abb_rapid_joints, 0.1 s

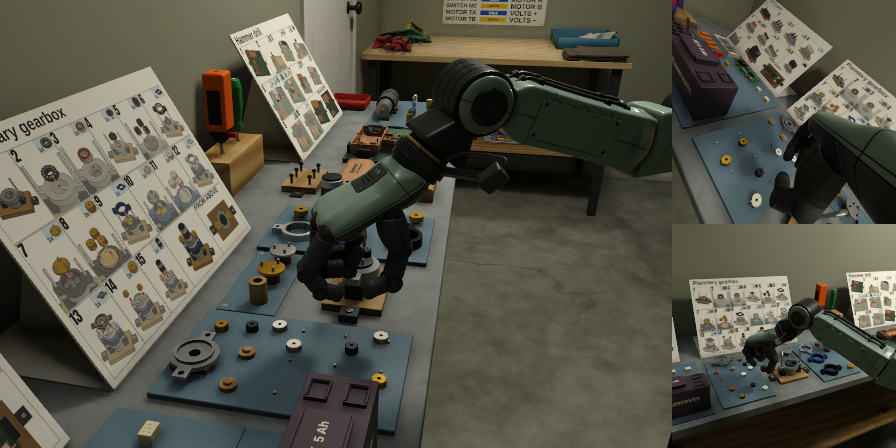R joints -6 3 104 -4 -67 6, 608 59 60, 5 0 -100, 100 0 5, 9, tips 22 36 129, 24 77 131, 7 52 90, -13 48 80. Torso joints 766. Camera 753 659 437, -19 -89 -42, -98 21 0
MoveAbsJ [-5.8,2.8,104.3,-4.1,-67.2,6.1], vmax, fine, tool0;
g_MoveTo 9.4;
Set_thumb [22.0,35.9,128.9];
Set_index [23.8,76.6,130.5];
Set_middle [7.5,52.2,89.7];
Set_ring [-13.3,48.4,79.6];
Set_torso [765.9];

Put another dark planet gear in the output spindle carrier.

MoveAbsJ [-9.4,3.2,99.4,-9.7,-63.1,14.5], vmax, fine, tool0;
g_MoveTo 9.2;
Set_thumb [22.1,35.7,128.9];
Set_index [23.8,76.7,130.5];
Set_middle [7.4,52.2,89.8];
Set_ring [-13.3,48.2,79.3];
